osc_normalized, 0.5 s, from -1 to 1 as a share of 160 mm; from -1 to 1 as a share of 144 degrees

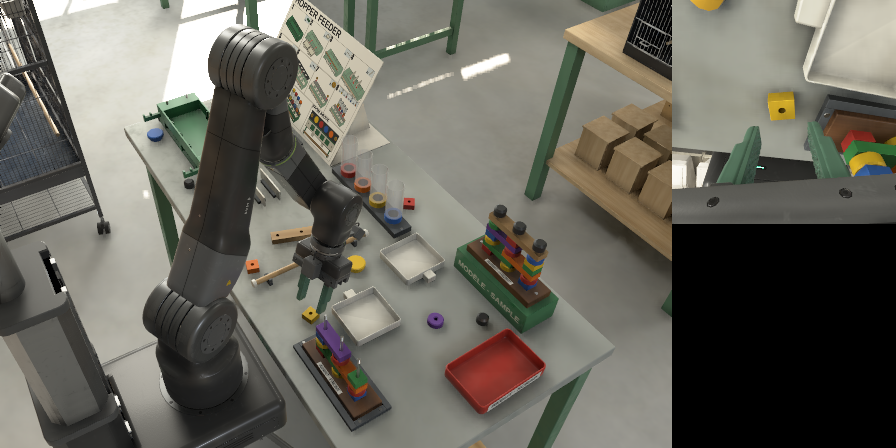R 316 46 56, -33 -11 -94, 32 -95 0, 43. Base. Camera -89 -707 1143, 37 60 -71, 86 -51 1

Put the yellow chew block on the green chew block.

[0.001, 0.006, -0.219, 0.000, 0.000, 0.000, 0.22, 0.000, 0.000, 0.000]
